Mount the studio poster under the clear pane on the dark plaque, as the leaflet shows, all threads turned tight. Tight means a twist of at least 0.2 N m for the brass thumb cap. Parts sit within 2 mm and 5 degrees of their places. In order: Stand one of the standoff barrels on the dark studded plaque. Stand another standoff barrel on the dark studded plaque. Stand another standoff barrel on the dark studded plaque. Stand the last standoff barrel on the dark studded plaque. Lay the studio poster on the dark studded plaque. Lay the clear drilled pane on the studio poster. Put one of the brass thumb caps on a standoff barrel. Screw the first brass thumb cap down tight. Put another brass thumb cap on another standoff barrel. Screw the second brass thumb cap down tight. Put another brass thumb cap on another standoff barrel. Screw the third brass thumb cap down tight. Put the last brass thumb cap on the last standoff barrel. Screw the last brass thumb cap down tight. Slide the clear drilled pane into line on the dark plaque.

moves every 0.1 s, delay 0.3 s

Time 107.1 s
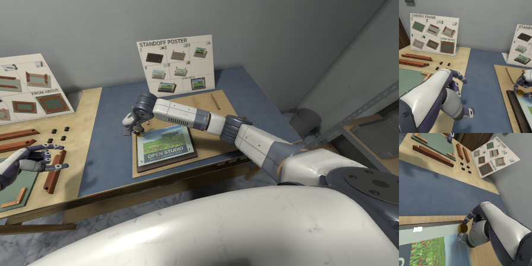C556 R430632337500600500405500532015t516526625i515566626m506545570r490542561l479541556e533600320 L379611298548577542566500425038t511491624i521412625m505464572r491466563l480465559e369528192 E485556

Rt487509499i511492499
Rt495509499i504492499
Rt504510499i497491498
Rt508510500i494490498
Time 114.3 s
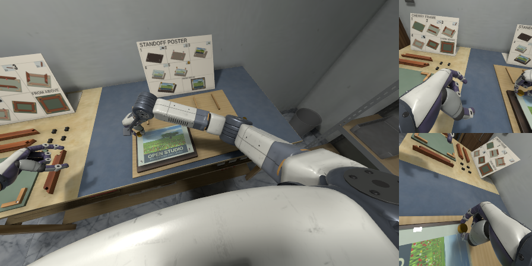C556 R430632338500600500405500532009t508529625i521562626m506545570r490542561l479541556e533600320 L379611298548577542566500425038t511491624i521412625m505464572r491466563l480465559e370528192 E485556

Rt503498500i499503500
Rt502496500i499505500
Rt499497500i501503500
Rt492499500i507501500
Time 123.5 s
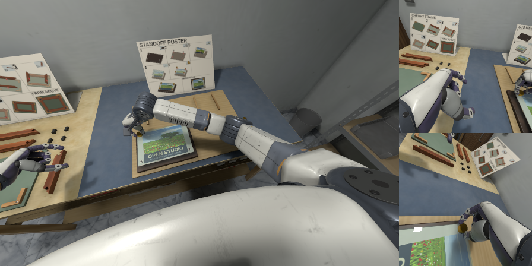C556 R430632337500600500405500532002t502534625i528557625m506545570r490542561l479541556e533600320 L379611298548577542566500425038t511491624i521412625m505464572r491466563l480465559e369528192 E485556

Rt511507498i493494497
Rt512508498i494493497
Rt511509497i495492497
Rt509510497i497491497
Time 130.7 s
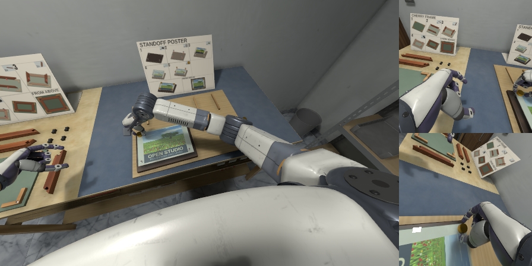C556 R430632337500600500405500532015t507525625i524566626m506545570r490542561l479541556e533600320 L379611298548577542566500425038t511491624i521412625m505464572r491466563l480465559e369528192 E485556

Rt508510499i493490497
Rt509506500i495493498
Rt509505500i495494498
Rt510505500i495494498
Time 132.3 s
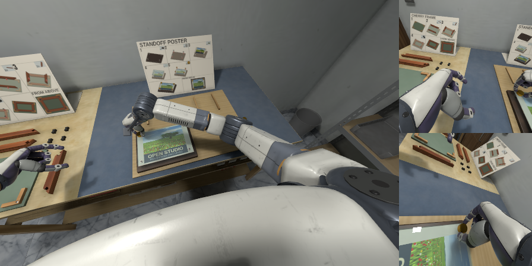C556 R430632337500600500405500532014t516526625i515565626m506545570r490542561l479541556e533600319 L379611298548577542566500425038t511491624i521412625m505464572r491466563l480465559e369528192 E485556

Rt485508500i513492500
Rt493509499i506492499
Rt503510499i499490498
Rt509511499i494489497
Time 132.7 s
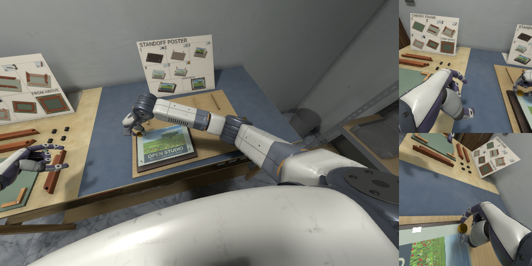C556 R430632337500600500405500532013t504527625i527565626m506545570r490542561l479541556e533600320 L379611298548577542566500425038t511491624i521412625m505464572r491466563l480465559e369528192 E485556

Rt510506500
Ri495494498
Rt510505500i495494498
Rt510505499i494494497
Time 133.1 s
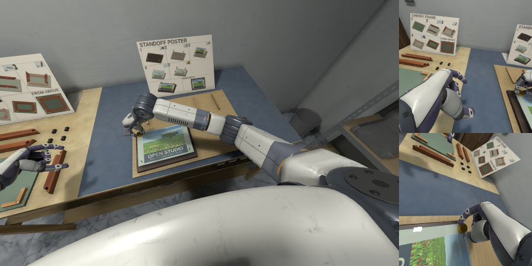C556 R430632337500600500405500532001t501535624i529557625m506545570r490542561l479541556e533600320 L379611298548577542566500425038t511491624i521412625m505464572r491466563l480465559e369528192 E485556

R500501500t511506498i494494497
Rt511507498i493494497
Rt511508497i493493497
Rt511509497i494492497
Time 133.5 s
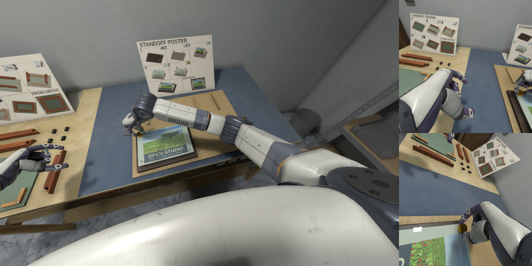C556 R430632337500600500405500532006t504532625i526559626m506545570r490542561l479541556e533600320 L379611298548577542566500425038t511491624i521412625m505464572r491466563l480465559e370528192 E485556

Rt510510497
Rt505500500i497501500
Rt503498500i498503500
Rt503496500i499505500
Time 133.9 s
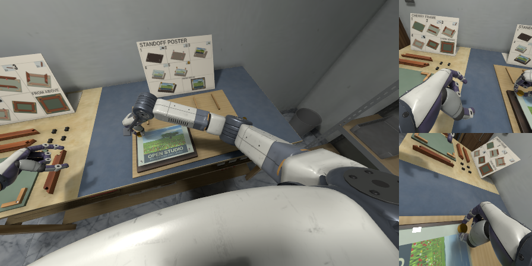C556 R430632338500600500405500532011t512528625i517563625m506545570r490542561l479541556e533600320 L379611298548577542566500425038t511491624i521412625m505464572r491466563l480465559e369528192 E485556

Rt499496500i501503500
Rt492499500i507501500
R500500500t485503500i513497500
Rt484507500i515493500
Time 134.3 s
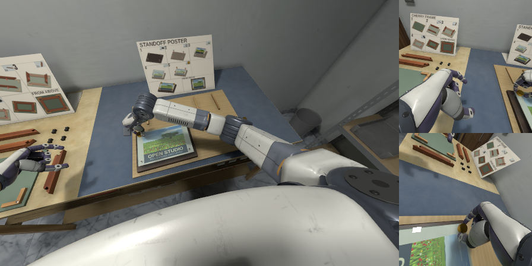C556 R430632337500600500405500532015t516526625i515566625m506545570r490542561l479541556e533600320 L379611298548577542566500425038t511491624i521412625m505464572r491466563l480465559e369528192 E485556

Rt490508500i510492500
Rt499509500i501491499
Rt506511499i495490497
Rt509510499i494490497
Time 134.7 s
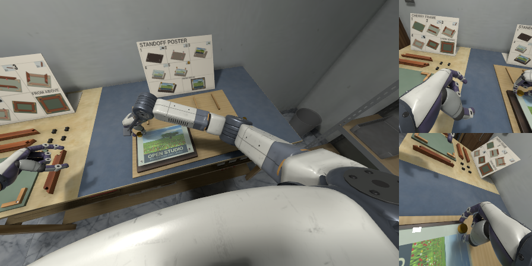C556 R430632337500600500405500532011t501528625i530563626m506545570r490542561l479541556e533600320 L379611298548577542566500425038t511491624i521412625m505464572r491466563l480465559e369528192 E485556

Rt509506500i495493498
Rt509505500i495494498
Rt510504499i494494497
Rt511505498i494494497
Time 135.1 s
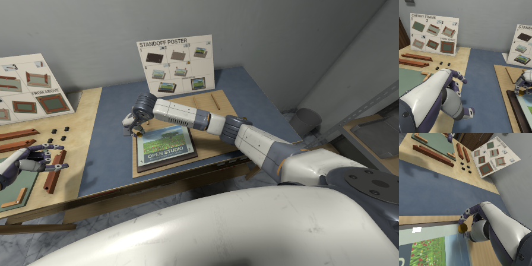C556 R430632337500600500405500532001t501535625i529557625m506545570r490542561l479541556e533600320 L379611298548577542566500425038t511491624i521412625m505464572r491466563l480465559e369528192 E485556

Rt511506498i493494497
Rt512507498i494493497
Rt512508498i494492497
Ri496491497
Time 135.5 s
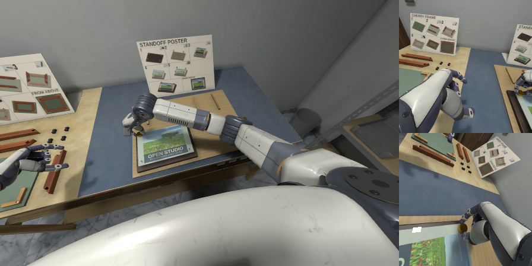C556 R430632337500600500405500532006t505531625i525560626m506545570r490542561l479541556e533600320 L379611298548577542566500425038t511491624i521412625m505464572r491466563l480465559e370528192 E485556

Rt509510497
Rt505498500i498502500
Rt504495500i498505500
Rt502495500
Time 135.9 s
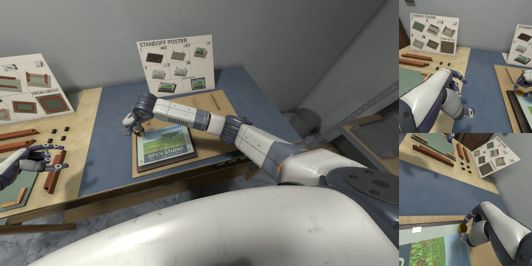C556 R430632338500600500405500532011t512528625i517563626m506545570r490542561l479541556e533600319 L379611298548577542566500425038t511491624i521412625m505464572r491466563l480465559e369528192 E485556

Rt495497500i504502500
Rt487502500i511498500
Rt484506500i515494500
Rt487509500i512492500
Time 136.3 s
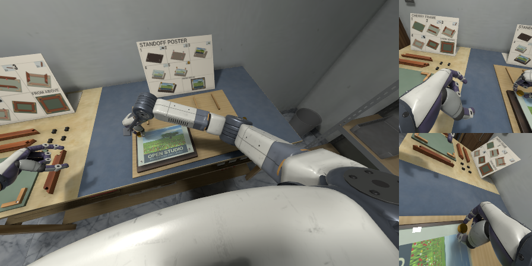C556 R430632337500600500405500532017t516524625i515567626m506545570r490542561l479541556e533600320 L379611298548577542566500425038t511491624i521412625m505464572r491466563l480465559e369528192 E485556

Rt495509500i505492499
Rt504510499i498491498
Rt509511499i494490497
Rt510506500
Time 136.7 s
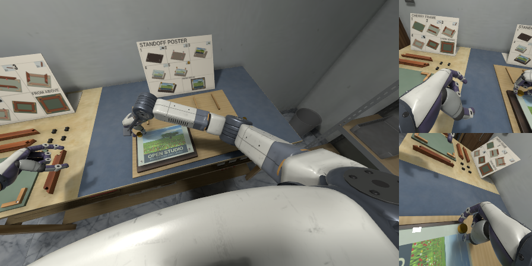C556 R430632337500600500405500532009t499530625i531561626m506545570r490542561l479541556e533600320 L379611298548577542566500425038t511491624i521412625m505464572r491466563l480465559e369528192 E485556

Rt509505500i495494498
Rt510505499i495494497
Rt510505498i494494497
Rt511506498i493494497
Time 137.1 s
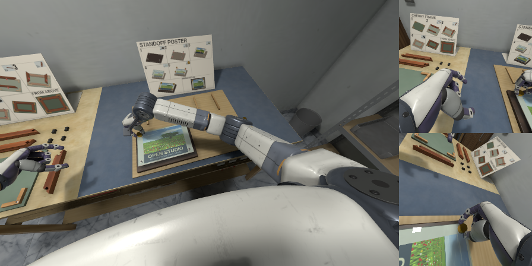C556 R430632337500600500405500532002t502534625i529557625m506545570r490542561l479541556e533600320 L379611298548577542566500425038t511491624i521412625m505464572r491466563l480465559e369528192 E485556

Rt512506498i493493497
Rt511508498i493492497
Rt511509497i495491497
Ri497491497
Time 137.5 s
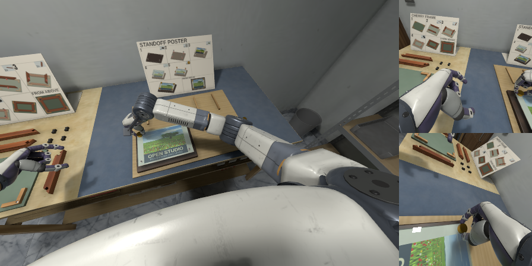C556 R430632337500600500405500532008t506530625i523561626m506545570r490542561l479541556e533600319 L379611298548577542566500425038t511491624i521412625m505464572r491466563l480465559e370528192 E485556

Rt505500500i498501500
Rt504497500i499504500
Rt503496500i499505500
Rt498497500i502503500
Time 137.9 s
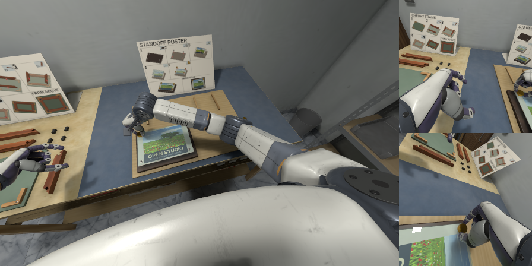C556 R430632337500600500405500532011t514528625i516563625m506545570r490542561l479541556e533600319 L379611298548577542566500425038t511491624i521412625m505464572r491466563l480465559e370528192 E485556

Rt490499500i508500500
Rt484504500i514495500
Rt485508500i514493500
Rt492509500i508492500
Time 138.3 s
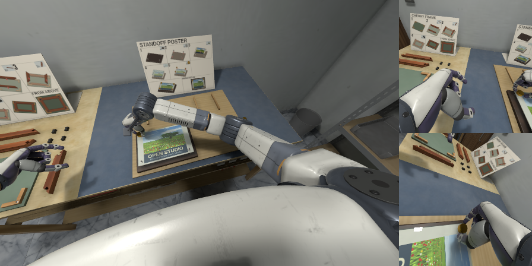C556 R430632337500600500405500532017t515524625i516567626m506545570r490542561l479541556e533600320 L379611298548577542566500425038t511491624i521412625m505464572r491466563l480465559e369528192 E485556

Rt501510500i500491499
Rt507511499i494489497
Rt509510499i494490497
Rt509506500i495493498
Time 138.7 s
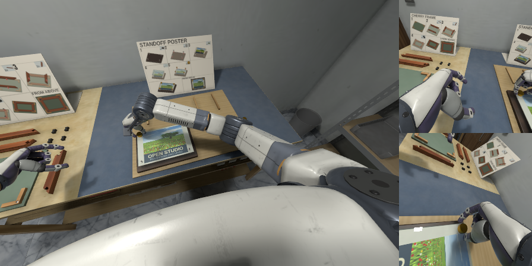C556 R430632337500600500405500532006t499531625i531560626m506545570r490542561l479541556e533600320 L379611298548577542566500425038t511491624i521412625m505464572r491466563l480465559e369528192 E485556

Rt509505499i495494497
Rt510505499i494494497
Rt511505498i494494496
Rt512506498i494493497
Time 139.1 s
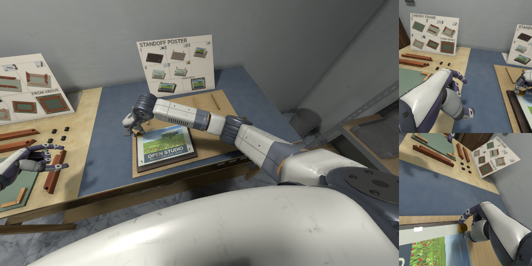C556 R430632337500600500405500532002t502534625i528558626m506545570r490542561l479541556e533600320 L379611298548577542566500425038t511491624i521412625m505464572r491466563l480465559e369528192 E485556

Rt512507498i494493497
Rt512508498i494492497
Ri495491497
hold
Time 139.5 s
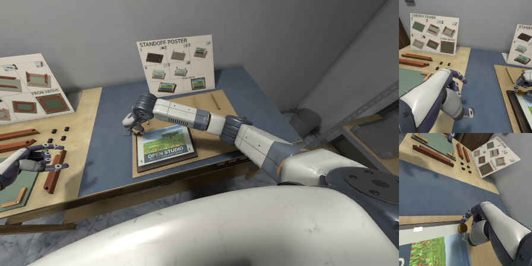C556 R430632337500600500405500532008t507530625i523561625m506545570r490542561l479541556e533600319 L379611298548577542566500425038t511491624i521412625m505464572r491466563l480465559e370528192 E485556

Rt504498500i498502500
Rt503495500i499505500
Rt501495500i500504500
Rt494498500i506502500
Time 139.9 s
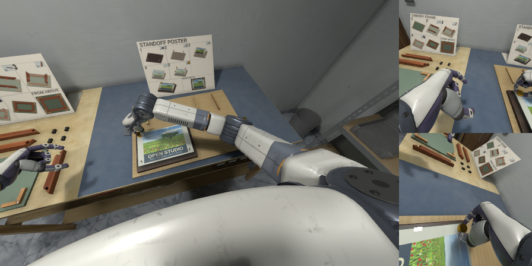C556 R430632337500600500405500532011t514528625i515563625m506545570r490542561l479541556e533600319 L379611298548577542566500425038t511491624i521412625m505464572r491466563l480465559e369528192 E485556

Rt487503500i512498500
Rt484507500i515494500
Rt489509500i511492500
Rt497509499i503491499
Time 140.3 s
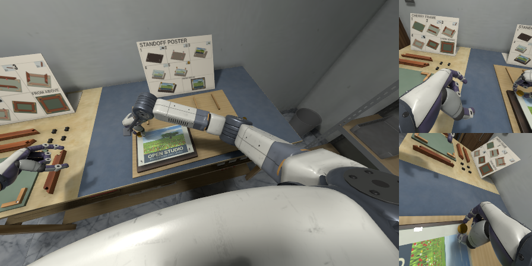C556 R430632337500600500405500532017t512524625i518567626m506545570r490542561l479541556e533600320 L379611298548577542566500425038t511491624i521412625m505464572r491466563l480465559e369528192 E485556

Rt505510499i496490498
Rt508510499i493489497
Rt509506500i495493498
Rt509505500i495493498
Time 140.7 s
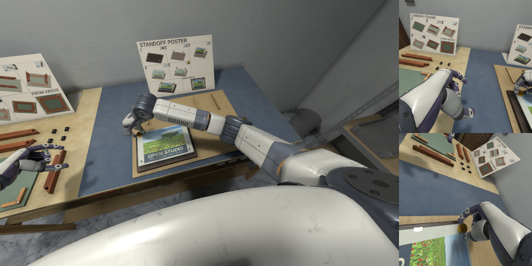C556 R430632337500600500405500532003t500533625i531558625m506545570r490542561l479541556e533600319 L379611298548577542566500425038t511491624i521412625m505464572r491466563l480465559e369528192 E485556

Rt510505499i495494497
Rt511506499i494494497
Rt511506498i493494497
Rt511507498i493493497
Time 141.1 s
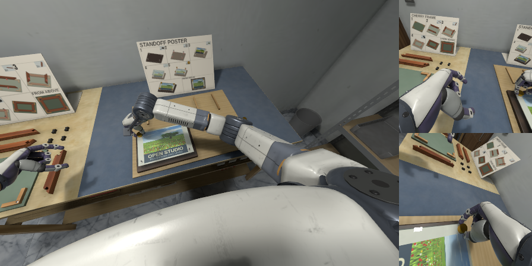C556 R430632337500600500405500532004t502533625i527558626m506545570r490542561l479541556e533600320 L379611298548577542566500425038t511491624i521412625m505464572r491466563l480465559e369528192 E485556

Rt512508497i494492497
Ri496491497
Rt509510497
Rt504499500i497501500
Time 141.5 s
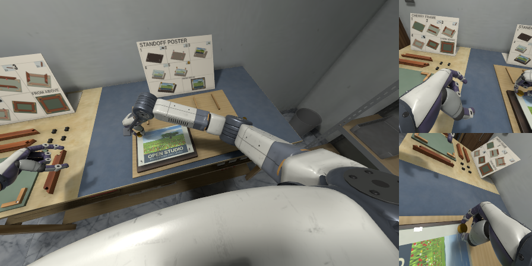C556 R430632337500600500405500532009t509529625i520562626m506545570r490542561l479541556e533600320 L379611298548577542566500425038t511491624i521412625m505464572r491466563l480465559e370528192 E485556

Rt503496500i498504500
Rt502496500i499505500
Rt497497500i504503500
Rt489501500i510500500
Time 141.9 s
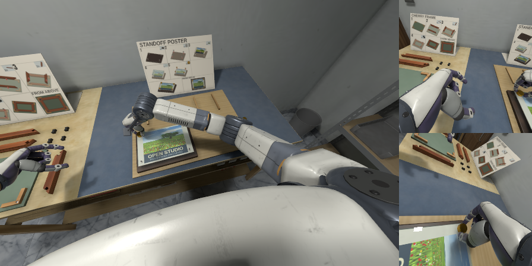C556 R430632337500600500405500532012t515527625i515564626m506545570r490542561l479541556e533600319 L379611298548577542566500425038t511491624i521412625m505464572r491466563l480465559e370528192 E485556

Rt484505500i514495500
Rt485508500i513492500
Rt493509500i506492499
Rt503510499i499491498
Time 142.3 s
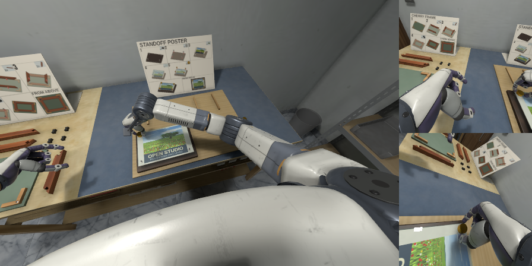C556 R430632337500600500405500532016t509525625i522567626m506545570r490542561l479541556e533600319 L379611298548577542566500425038t511491624i521412625m505464572r491466563l480465559e369528192 E485556

Rt509511499i494489497
Rt510507500i494492498
Rt509505500
Rt510505499i495494497
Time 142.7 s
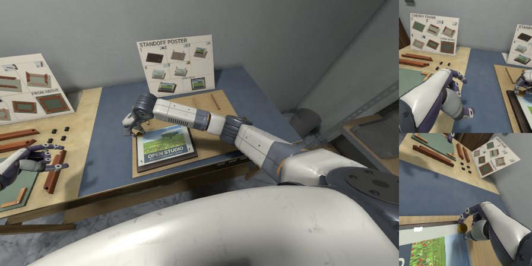C556 R430632337500600500405500532002t500534625i530557625m506545570r490542561l479541556e533600320 L379611298548577542566500425038t511491624i521412625m505464572r491466563l480465559e369528192 E485556

Rt510506499i495494497
Rt511506498i494494497
Rt511507498i493493497
Rt512507497i493493497
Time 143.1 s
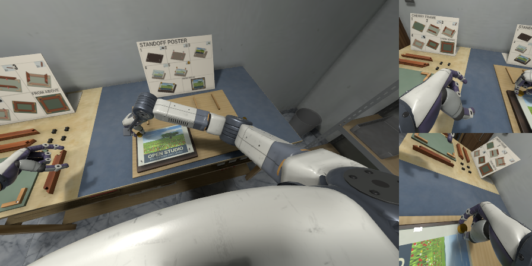C556 R430632337500600500405500532005t503532625i527559626m506545570r490542561l479541556e533600320 L379611298548577542566500425038t511491624i521412625m505464572r491466563l480465559e369528192 E485556

Rt511509497i494492497
Rt510510497
Rt505500500i497500500
Rt503497500i498503500
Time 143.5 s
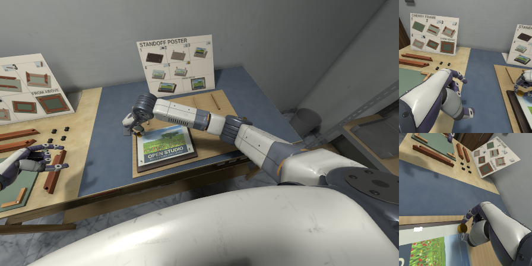C556 R430632337500600500405500532010t510529625i519563626m506545570r490542561l479541556e533600319 L379611298548577542566500425038t511491624i521412625m505464572r491466563l480465559e370528192 E485556

Rt503495500i499505500
Rt499497500i501503500
Rt492499500i508501500
Rt485504500i513496500
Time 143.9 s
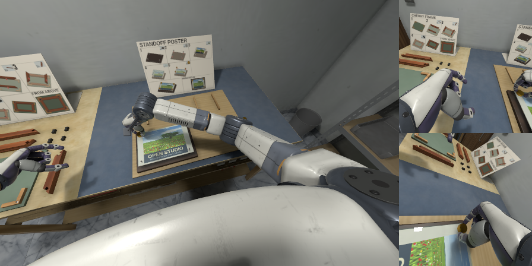C556 R430632337500600500405500532014t515526625i515565626m506545570r490542561l479541556e533600319 L379611298548577542566500425038t511491624i521412625m505464572r491466563l480465559e369528192 E485556

Rt484507500i514493500
Rt490509500i509492500
Rt499509500i501492499
Rt507511499i496490497
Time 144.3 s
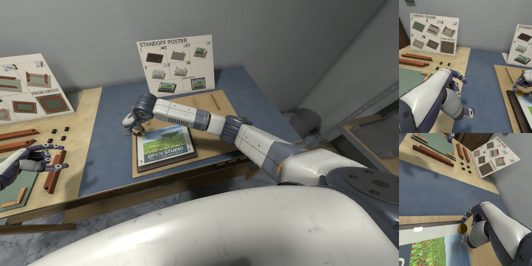C556 R430632337500600500405500532015t506526625i525565626m506545570r490542561l479541556e533600319 L379611298548577542566500425038t511491624i521412625m505464572r491466563l480465559e369528192 E485556

Rt509510499i494490497
Rt509506500i495493498
Rt509505500
Rt510505499i495494497
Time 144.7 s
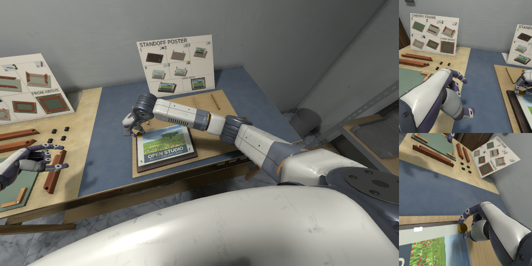C556 R430632337500600500405500532002t501534625i529557625m506545570r490542561l479541556e533600319 L379611298548577542566500425038t511491624i521412625m505464572r491466563l480465559e370528192 E485556

Rt511505498i494494497
Rt512506498i493494497
Rt512507498i493493497
Rt512508498i494492497
Rt511510497i495491497
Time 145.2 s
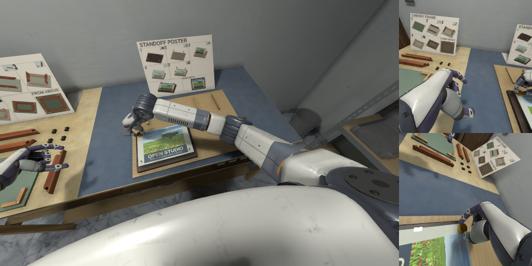C556 R430632337500600500405500532005t504532625i526559626m506545570r490542561l479541556e533600319 L379611298548577542566500425038t511491624i521412625m505464572r491466563l480465559e370528192 E485556

hold
Rt504499500i497501500
Rt503496500i499504500
Rt501496500i500504500
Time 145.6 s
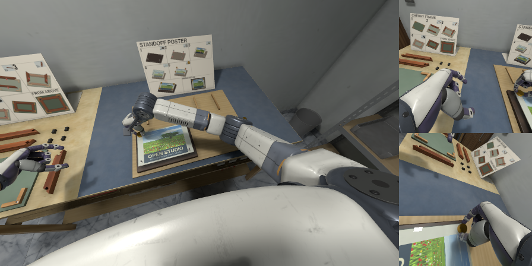C556 R430632338500600500405500532011t512528625i517563626m506545570r490542561l479541556e533600319 L379611298548577542566500425038t511491624i521412625m505464572r491466563l480465559e370528192 E485556

Rt495497500i505503500
Rt487501500i511499500
Rt484506500i515494500
Rt488509499i512492499
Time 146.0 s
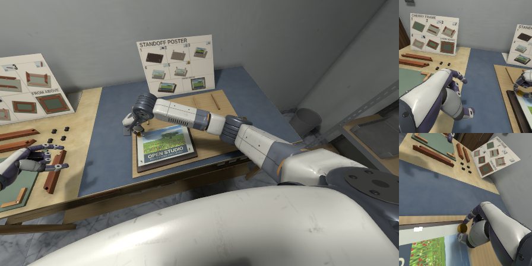C556 R430632337500600500405500532015t516525625i515566626m506545570r490542561l479541556e533600319 L379611298548577542566500425038t511491624i521412625m505464572r491466563l480465559e369528192 E485556

Rt495509500i504492499
Rt504510499i497491498
Rt508510499i494490497
Rt509507499i495492498
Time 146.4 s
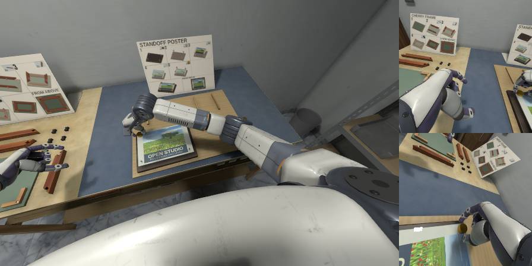C556 R430632337500600500405500532010t501529625i530562626m506545570r490542561l479541556e533600319 L379611298548577542566500425038t511491624i521412625m505464572r491466563l480465559e369528192 E485556

Rt509505500i495493498
hold
Rt510505499i494494497
Rt511506498i493494497
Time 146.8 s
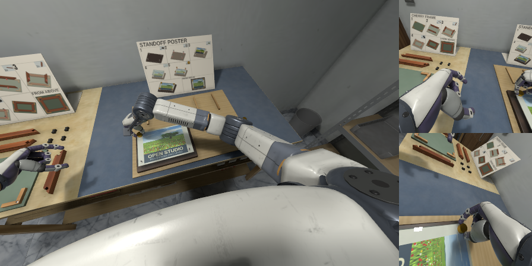C556 R430632337500600500405500532002t502534625i529557625m506545570r490542561l479541556e533600319 L379611298548577542566500425038t511491624i521412625m505464572r491466563l480465559e369528192 E485556

Rt512506498i492494497
Rt512508498i493493497
Rt512509498i495491497
Rt510510497
